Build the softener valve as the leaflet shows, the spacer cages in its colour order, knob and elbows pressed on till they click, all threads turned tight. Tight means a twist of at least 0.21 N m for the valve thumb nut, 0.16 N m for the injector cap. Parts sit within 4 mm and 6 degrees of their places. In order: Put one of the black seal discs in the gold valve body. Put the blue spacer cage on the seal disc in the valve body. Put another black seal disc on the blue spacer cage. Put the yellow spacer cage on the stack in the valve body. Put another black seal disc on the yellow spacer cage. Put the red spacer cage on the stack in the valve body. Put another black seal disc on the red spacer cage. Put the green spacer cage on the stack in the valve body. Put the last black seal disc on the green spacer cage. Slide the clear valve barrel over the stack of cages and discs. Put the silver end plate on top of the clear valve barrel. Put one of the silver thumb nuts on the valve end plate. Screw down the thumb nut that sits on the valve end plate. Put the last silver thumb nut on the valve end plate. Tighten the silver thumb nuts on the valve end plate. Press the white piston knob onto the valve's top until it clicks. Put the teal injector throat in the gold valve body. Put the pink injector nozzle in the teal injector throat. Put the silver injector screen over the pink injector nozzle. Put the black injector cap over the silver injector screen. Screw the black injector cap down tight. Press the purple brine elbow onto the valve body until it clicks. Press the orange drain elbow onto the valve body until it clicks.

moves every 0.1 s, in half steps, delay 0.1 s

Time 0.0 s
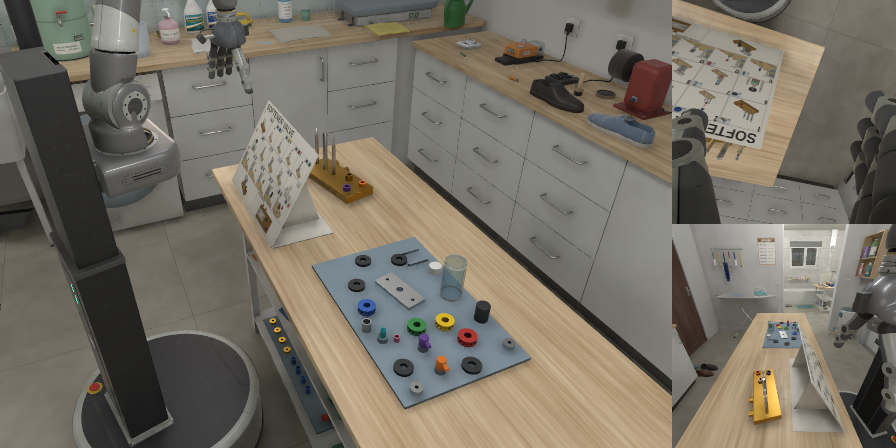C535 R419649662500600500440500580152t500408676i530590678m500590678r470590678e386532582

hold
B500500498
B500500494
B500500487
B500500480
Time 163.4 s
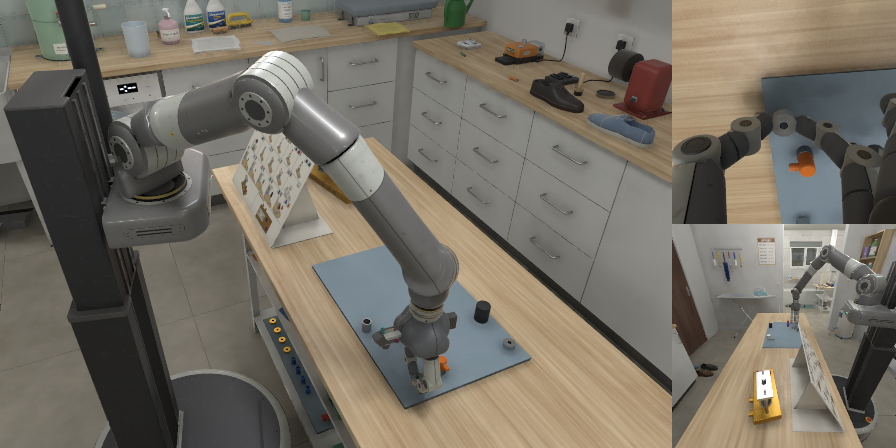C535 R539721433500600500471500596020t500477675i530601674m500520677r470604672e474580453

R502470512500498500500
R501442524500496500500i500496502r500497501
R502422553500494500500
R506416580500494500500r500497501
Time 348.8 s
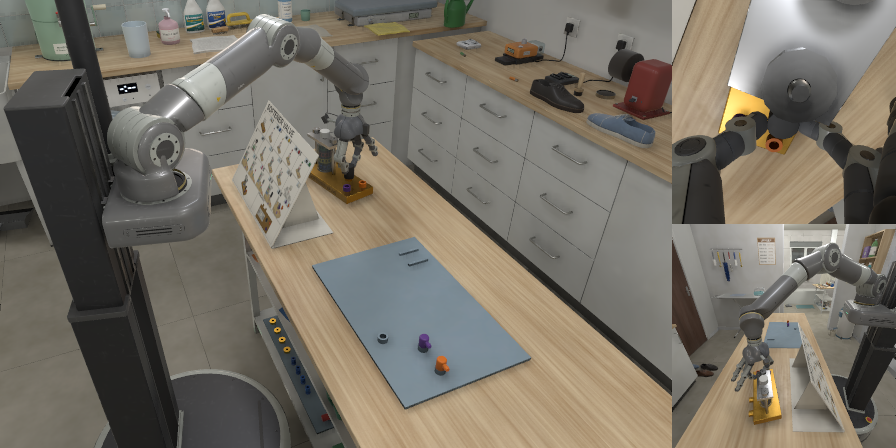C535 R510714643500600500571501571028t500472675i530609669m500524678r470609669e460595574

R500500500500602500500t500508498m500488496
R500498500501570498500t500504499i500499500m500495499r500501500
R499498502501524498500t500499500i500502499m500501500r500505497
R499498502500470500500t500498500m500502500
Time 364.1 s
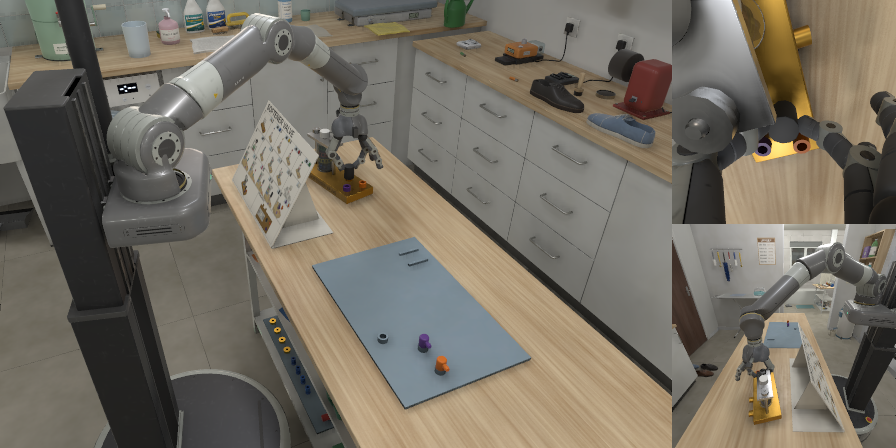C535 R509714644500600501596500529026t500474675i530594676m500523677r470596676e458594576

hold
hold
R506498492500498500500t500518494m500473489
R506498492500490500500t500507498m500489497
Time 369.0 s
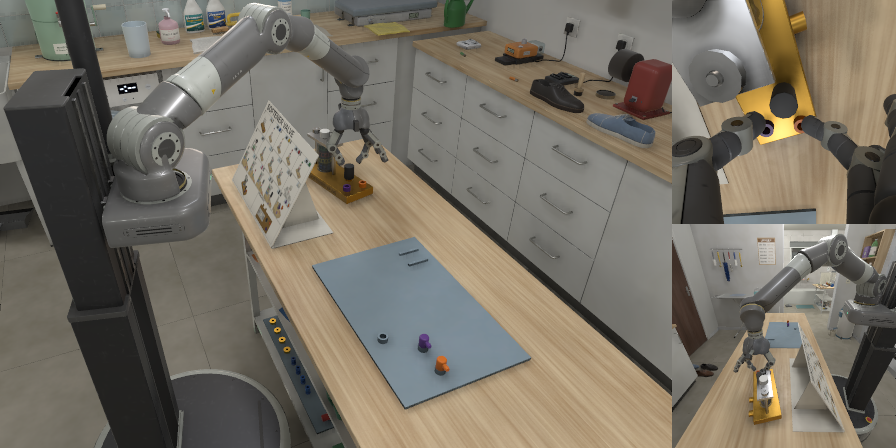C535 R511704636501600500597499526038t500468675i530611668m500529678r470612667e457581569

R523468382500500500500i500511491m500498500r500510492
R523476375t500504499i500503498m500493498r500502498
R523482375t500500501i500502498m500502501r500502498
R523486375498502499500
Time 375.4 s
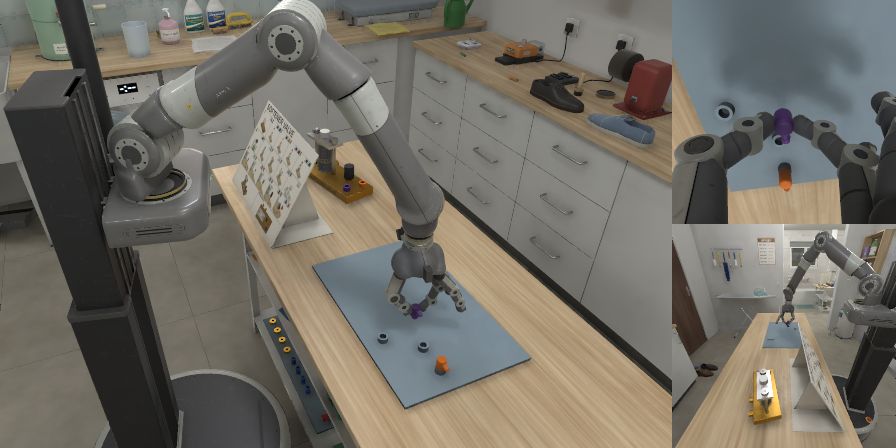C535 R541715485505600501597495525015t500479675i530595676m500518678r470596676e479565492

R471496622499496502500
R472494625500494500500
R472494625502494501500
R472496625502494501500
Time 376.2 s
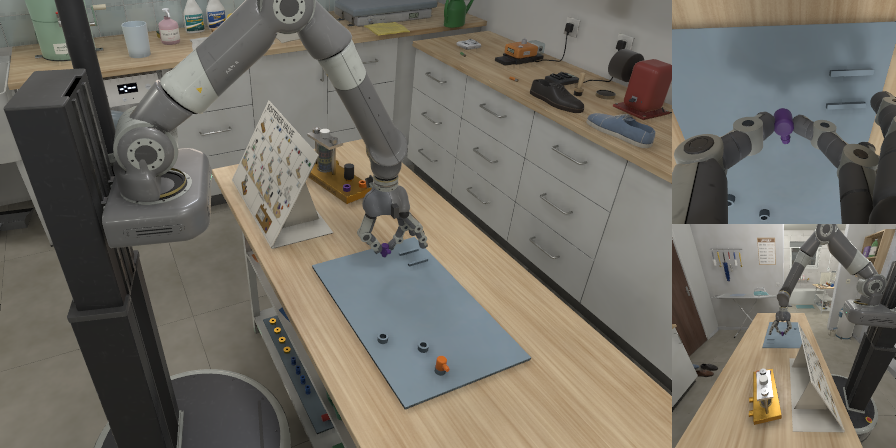C535 R528713540504600501594496534015t500479675i530595677m500518678r470595676e472561526

R471496622502494501500
R471496622500494500500
R470494624500494500500
R470496624500492500500
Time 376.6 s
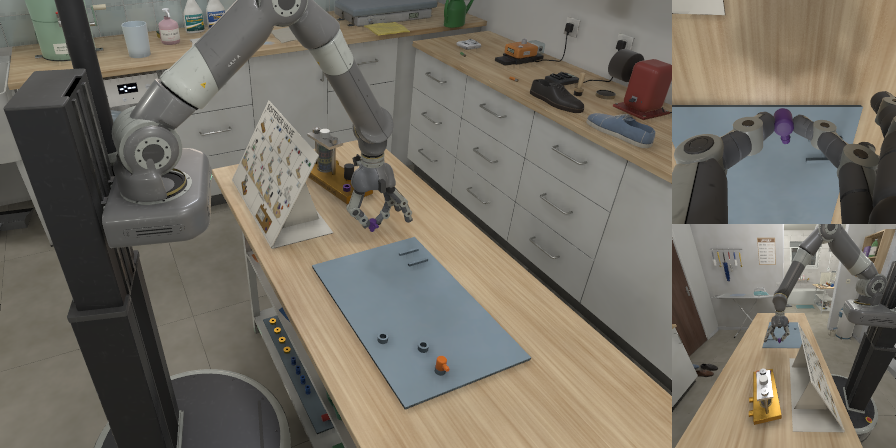C535 R521712567503600501592496538015t500479675i530595677m500518678r470595676e467563541

R473496623
R472496625503494499500
R470496624503494499500
R471496622500494500500
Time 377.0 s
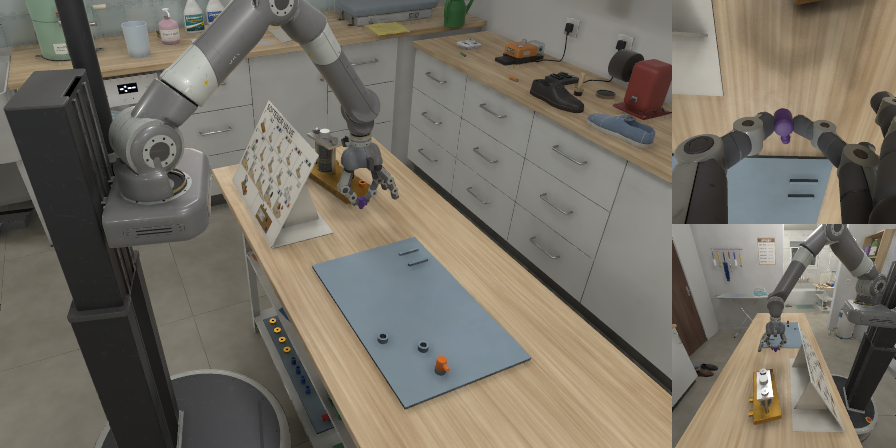C535 R515711595504600502590496543015t500479675i530595677m500518678r470595676e461568555

R471500622
R473504617502496501500
R480508591
R487510564501498498500
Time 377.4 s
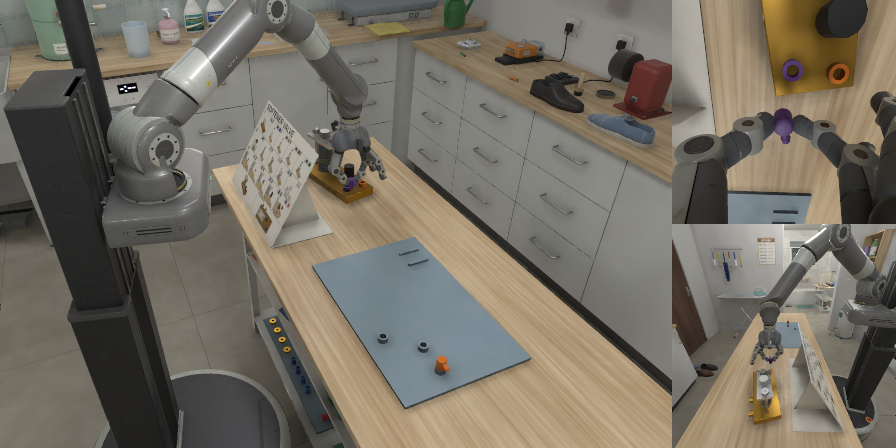C535 R508712623503600501589497546015t500479675i530595677m500518678r470595676e457577567

R493508532
hold
hold
R501498498502500501500
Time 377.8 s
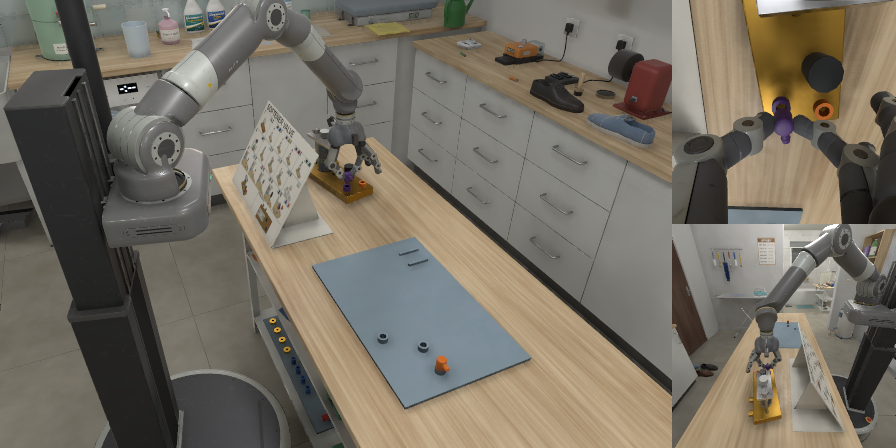C535 R507713627504600501589496546015t500479675i530595677m500518678r470595676e456579569

hold
R500502500
R499508497
R499516497
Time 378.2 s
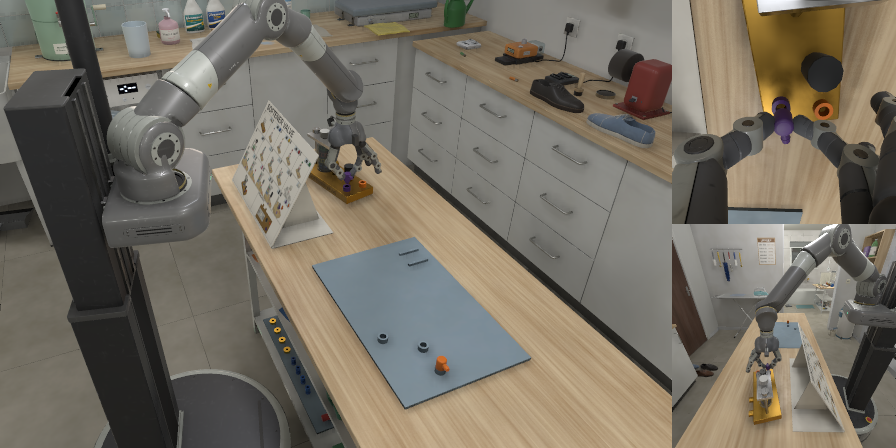C535 R507713627503600502589496546015t500479675i530595677m500518678r470595676e456579569

R500520500
R500518500
R500510500
hold
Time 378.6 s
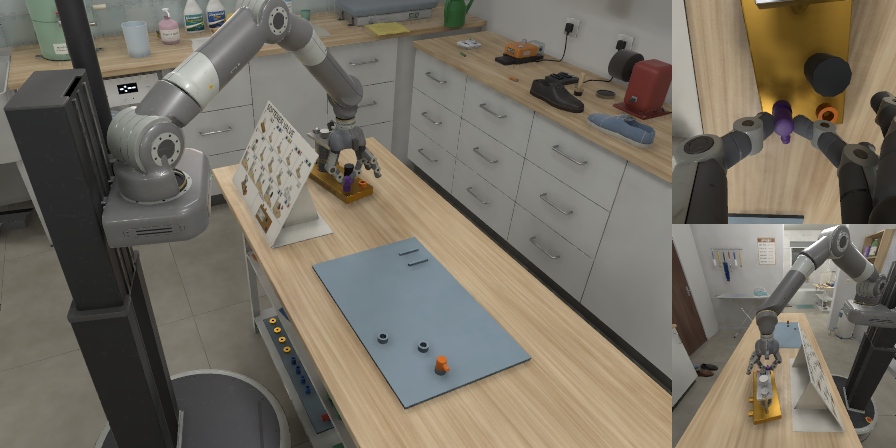C535 R507717627503600502589496546015t500479675i530595677m500518678r470595676e457582570

hold
R500510500t500521491m500467484
R500522500t500525488m500462479
R501528498t500526488m500461479
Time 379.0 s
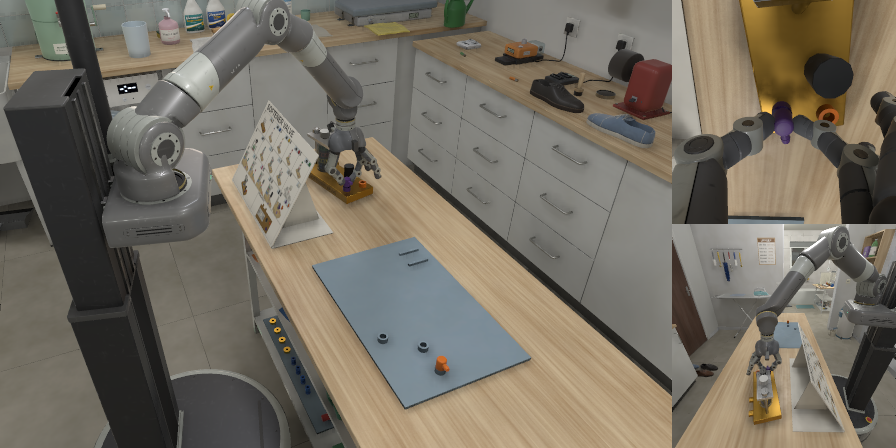C535 R507718627503600502589496546014t500480675i530595677m500517677r470595676e457583570

R501536498m500461479
hold
hold
R503520499
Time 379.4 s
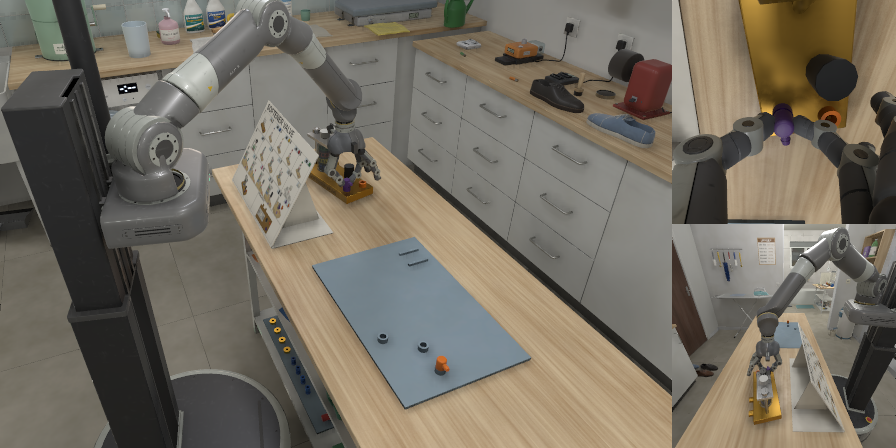C535 R507719627504600503589495546014t500480674i530595677m500517677r470595676e457583570

R503508499
R501506498
R501506498
hold
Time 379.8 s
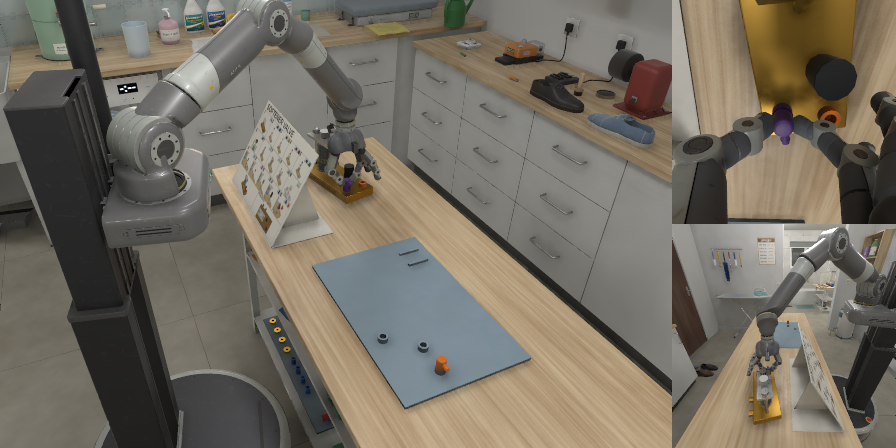C535 R507718627503600502589496546014t500479675i530595677m500517677r470595676e457583570

hold
R501498498
R501492498
R501490498
hold
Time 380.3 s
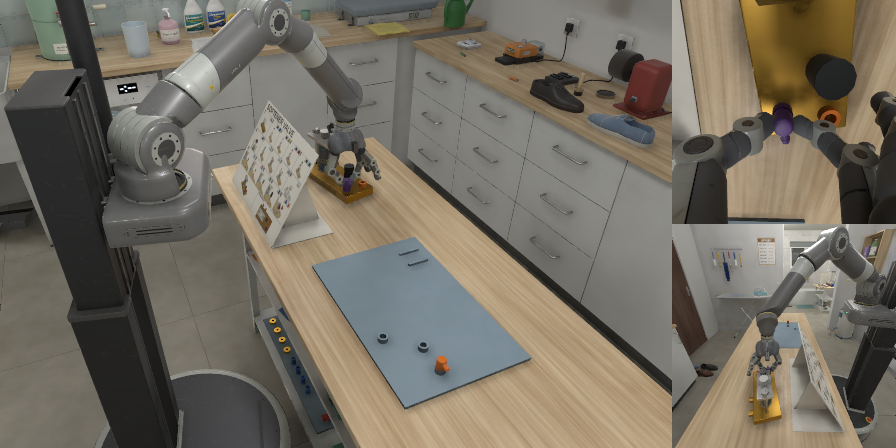C535 R507718627503600502589496546014t500479675i530595677m500517677r470595676e457582570

hold
R503496499t500514495m500479491
R503498499t500500499m500499500
R501500498t500499500m500501500
Rt500498500m500503500
R500500500t500497500m500503500
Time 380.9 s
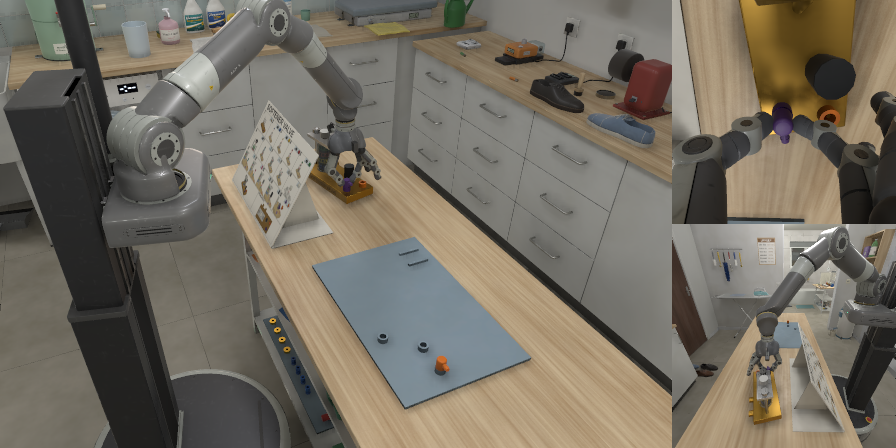C535 R507718627503600502589496546018t500477676i530595677m500519678r470595676e457582570

R501496498t500493500i500509496m500508500r500509496
R502478494t500492500i500517491r500519490
R504458486t500495500i500521487r500520488
R509452456500498500500t500498500i500518487r500516489
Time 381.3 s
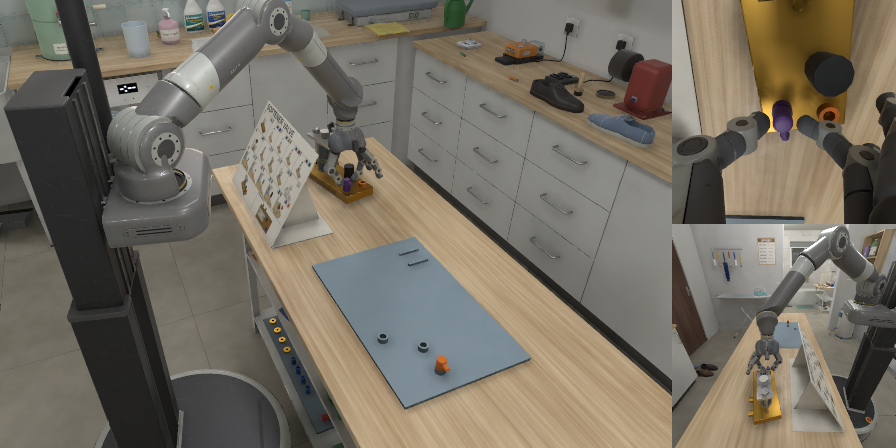C535 R507715626503600502589496546032t500471676i530606671m500526678r470607670e456579568

R518460425500496500500i500512491r500513490
R525472398499494502500i500509493r500509493
R528482384499494502500r500506495
R529492378500494500500i500503497
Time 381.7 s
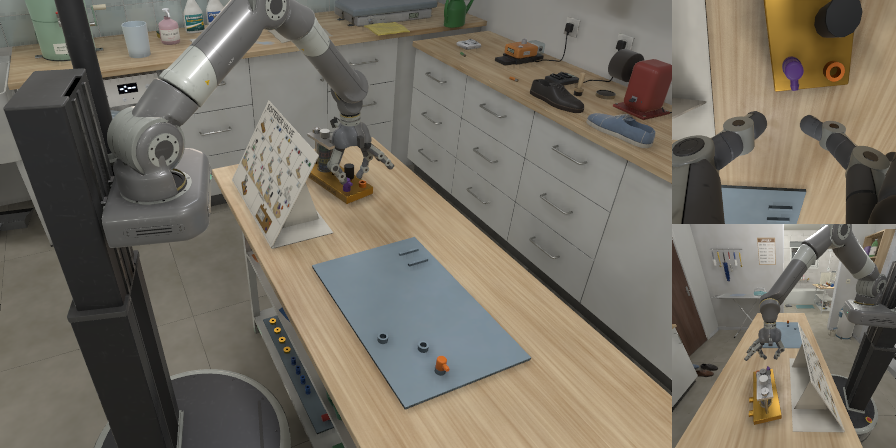C535 R512707608503600502587496549034t500470676i530623659m500527678r470623659e459567556

R530496376498494499500
R532500377497494501500i500501499
R532502377499494502500i500504496
R532502377500492500500
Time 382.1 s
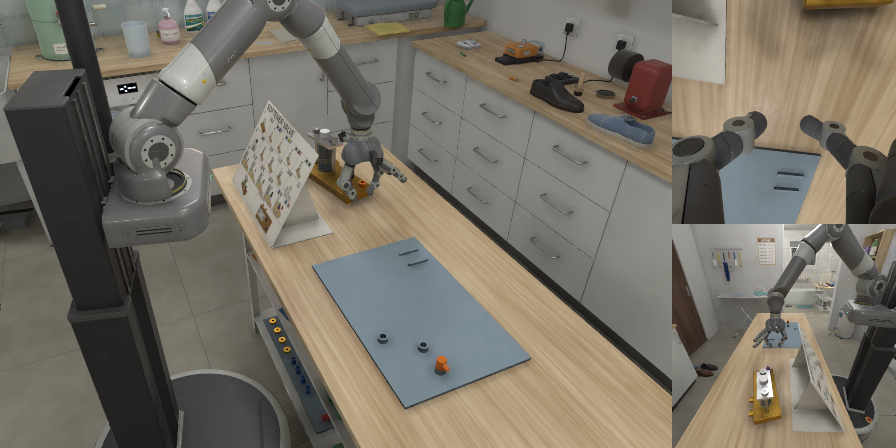C535 R519706581504600502584496553034t500470676i530622660m500527678r470624657e465561541

R532502377500492500500i500504496
R531502379497492501500
R529504378497492501500
R530504376500492500500
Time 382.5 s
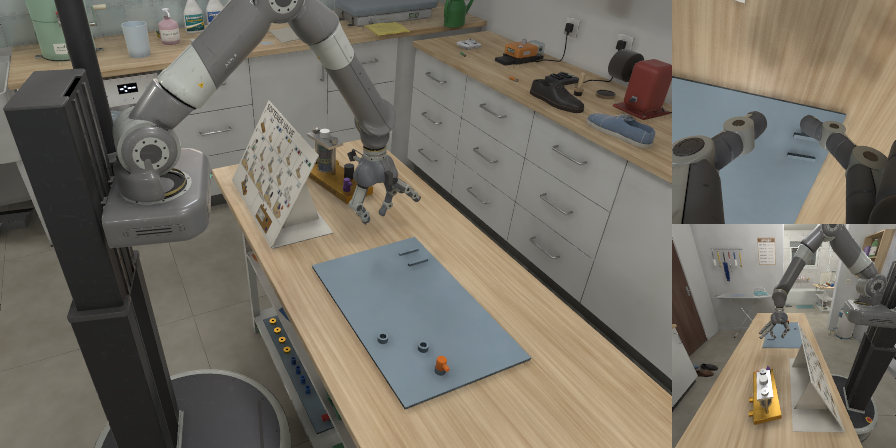C535 R526707554503600502581496559034t500470676i530622659m500527678r470624657e470559525

R532502377500492500500
R532502377500492500500
R531504379500492500500
R532504377500492500500
